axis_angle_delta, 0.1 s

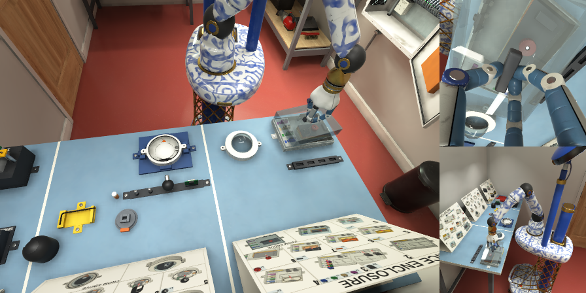R 317 357 947, 0 0 -100, 98 22 0, 7, tips 0 -21 146, 7 4 146, -3 6 143. Base. Camera 846 -11 1542, -55 4 -84, -1 100 6

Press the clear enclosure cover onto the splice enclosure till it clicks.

position: 0.0 0.0 0.0; gripper: 2.0; thumb: -0.1 2.9 -1.8; index: -2.1 -2.5 -2.2; middle: 2.2 -1.5 -2.1
base: 0.0 0.0 0.0
